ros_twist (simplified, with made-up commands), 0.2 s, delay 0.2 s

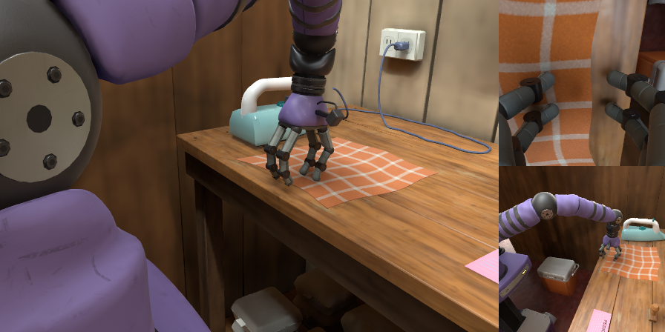R 559 380 819, -11 0 -99, -99 -1 11, 49, tips 18 -33 147, 18 32 147, -18 32 147, -18 -33 147. Camera 59 -230 1137, 51 78 -36, 84 -54 0

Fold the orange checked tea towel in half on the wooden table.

twist: {linear: {x: -0.108, y: 0.001, z: -0.001}, angular: {x: 0.00, y: -0.01, z: -0.07}}
gripper: {position: 0.048}
thumb: {thumb_x: 0.000, thumb_y: 0.006, thumb_z: -0.001}
index: {index_x: 0.000, index_y: 0.000, index_z: 0.000}
middle: {middle_x: 0.000, middle_y: 0.000, middle_z: 0.000}
ring: {ring_x: 0.000, ring_y: 0.000, ring_z: 0.000}
